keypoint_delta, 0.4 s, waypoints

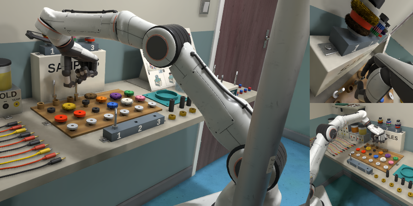R -262 401 1140, 4 100 5, 41 -6 91, 8, tips 24 46 155, 25 88 156, 9 62 105, -14 57 94, -30 56 85. Base. Camera 463, 4 36 93, 100 -10 0

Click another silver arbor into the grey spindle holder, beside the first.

R500507499501499505497499497t500502500i500500500m500500500r500500500l500500500 B500500500
